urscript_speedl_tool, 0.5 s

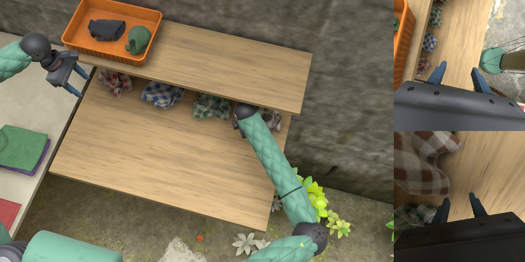R 200 1659 874, 6 99 16, 26 14 -96, 46. L -376 1267 834, 47 88 -6, -26 7 -96, 59. Base. Camera 1705, 0 89 46, 100 -1 0

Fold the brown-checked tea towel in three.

speedl(in_tool([0.024, -0.041, 0.015, -0.19, -0.08, 0.64]), a=5) # right
rq_move(150) # right
speedl(in_tool([0.020, 0.078, 0.153, -0.11, 0.53, -0.05]), a=5) # left
rq_move(118) # left
set_base([0.000, 0.000, 0.000])
